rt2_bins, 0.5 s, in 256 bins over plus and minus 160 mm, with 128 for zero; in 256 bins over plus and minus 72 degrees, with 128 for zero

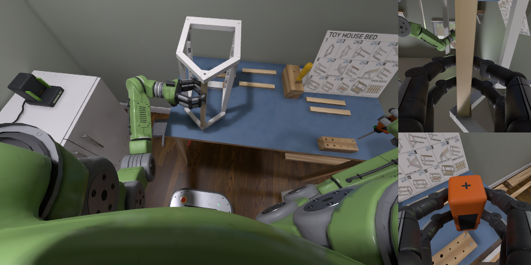R 475 -667 243, 73 -51 -46, -56 -83 3, 35, tips 19 -24 144, 18 27 146, -18 28 146, -18 -22 144. L 483 42 254, -2 -100 0, 100 -2 0, 14, tips 18 15 144, 18 -16 146, -18 -16 146, -18 15 144. Base. Camera 95 6 730, 43 6 -90, 13 -99 0

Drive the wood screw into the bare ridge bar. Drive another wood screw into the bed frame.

0 126 128 116 130 128 133 215 128 128 128 128 128 128 128 128 128 128 128 128 128 128 128 128 128 128 255 129 128 128 127 128 127 128 128 127 128 128 128 128 128 128
